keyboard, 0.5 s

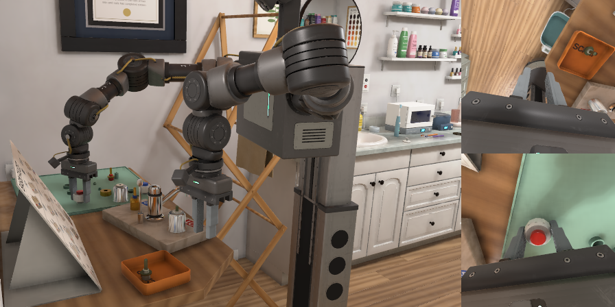R -467 513 1398, 0 100 0, -89 0 45, 43. L -41 385 884, 0 100 0, -71 0 71, 28. Base. Camera 550, 1 24 97, 100 -3 0

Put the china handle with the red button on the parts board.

R> f11 s1 q1 x9
